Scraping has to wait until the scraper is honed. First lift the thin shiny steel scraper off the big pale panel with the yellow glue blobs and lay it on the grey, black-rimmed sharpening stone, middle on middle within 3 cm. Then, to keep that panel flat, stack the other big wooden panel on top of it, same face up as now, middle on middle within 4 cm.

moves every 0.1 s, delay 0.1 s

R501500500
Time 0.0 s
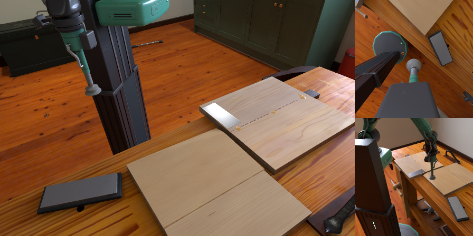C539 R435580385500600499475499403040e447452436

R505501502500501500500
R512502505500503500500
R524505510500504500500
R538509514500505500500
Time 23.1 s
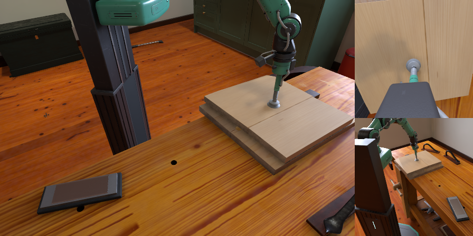C539 R581626420503600493544493411000e527503448

R501500499e503503498
R501507499500500500530
hold
R500508499
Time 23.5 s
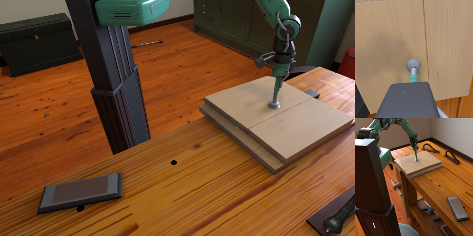C539 R581626420503600493544493411000e527505448

hold
hold
hold
hold
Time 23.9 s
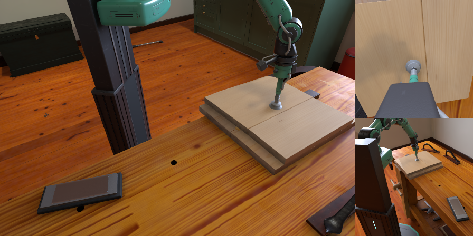C539 R582628419503600493544492411040e527505448

R495501502
R498501500
hold
hold
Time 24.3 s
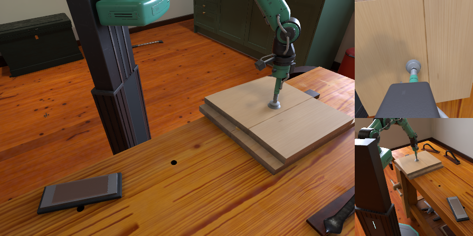C539 R581628419503600493544492411040e527505448

hold
R499493500
R499484500
R498470500
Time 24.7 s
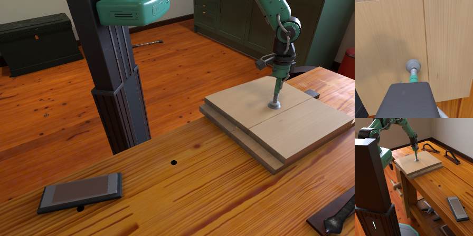C539 R581627419503600493544493411040e527504448

R497458500
R495448501
R492446503
R489448505
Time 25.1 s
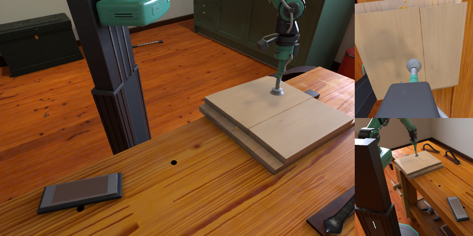C539 R580609420504600493544492411040e524491450

R488454505
R490466504
R494478502
R497490501
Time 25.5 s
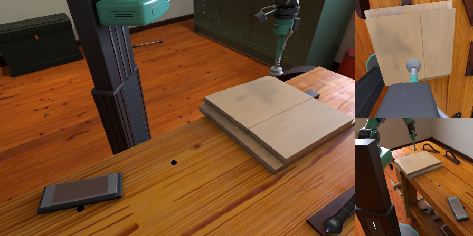C539 R576593422503600493544492411040e518475453

hold
hold
hold
R498499499
hold
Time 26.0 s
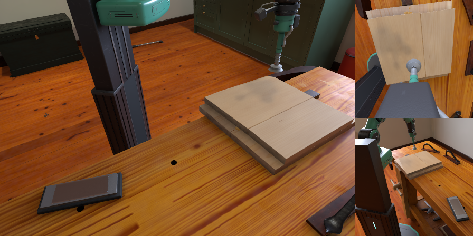C539 R576591422503600493544492411040e517474453

R498499498
R498499498
hold
hold
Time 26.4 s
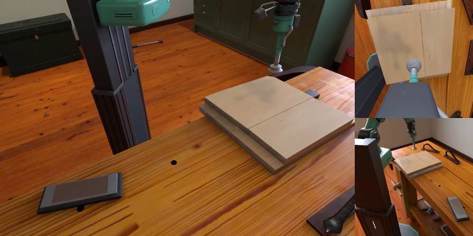C539 R575591422503600493544492411040e517473453

hold
hold
hold
hold
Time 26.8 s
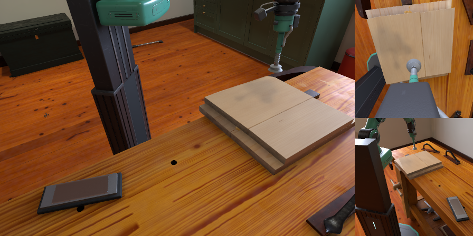C539 R575591422503600493544492411040e517473453

hold
hold
hold
hold
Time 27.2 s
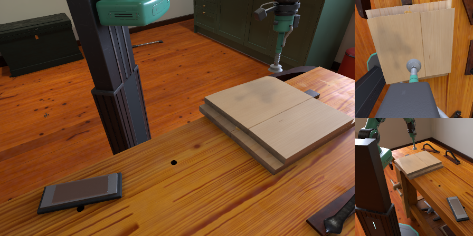C539 R575591422503600493544492411040e517473453

hold
hold
hold
hold
